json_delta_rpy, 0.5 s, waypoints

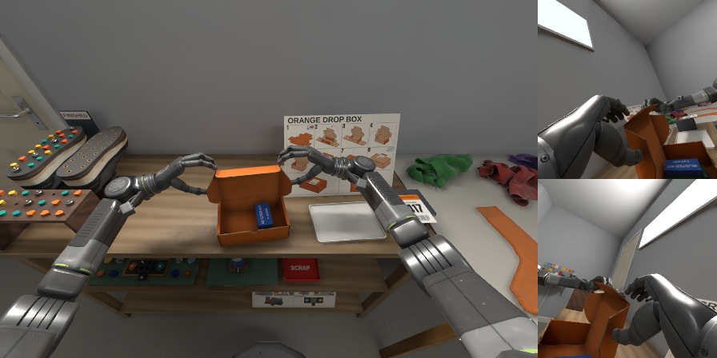R 562 -56 990, -9 88 -46, 26 47 84, 66, tips 15 6 124, 21 88 125, 4 87 125, -12 88 122, -28 88 109. L 526 177 991, 15 -87 -46, -38 38 -84, 67, tips 15 -6 124, 21 -87 125, 4 -88 125, -12 -88 122, -28 -90 109. Base. Head 0 42. Camera 90 1 1407, 72 0 -69, 0 -100 0

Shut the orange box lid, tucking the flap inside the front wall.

{"right": {"position": {"x": -3.9, "y": 2.1, "z": -2.0}, "thumb": {"thumb_x": 0.1, "thumb_y": 0.1, "thumb_z": 0.0}, "index": {"index_x": 0.0, "index_y": 0.2, "index_z": 0.0}, "middle": {"middle_x": 0.1, "middle_y": -0.1, "middle_z": 0.0}, "ring": {"ring_x": 0.0, "ring_y": 0.2, "ring_z": 0.0}, "little": {"little_x": -0.3, "little_y": 1.5, "little_z": -0.1}}, "left": {"position": {"x": -2.2, "y": -2.4, "z": -3.1}, "grip": 0.70, "thumb": {"thumb_x": 0.1, "thumb_y": 0.3, "thumb_z": -0.1}, "index": {"index_x": 0.0, "index_y": 0.2, "index_z": 0.0}, "middle": {"middle_x": 0.7, "middle_y": -0.6, "middle_z": -0.5}, "ring": {"ring_x": 0.0, "ring_y": -0.2, "ring_z": 0.0}, "little": {"little_x": 0.7, "little_y": 0.2, "little_z": 0.3}}, "base": {"forward": -0.1, "left": 0.2, "turn_left": 0.0}}
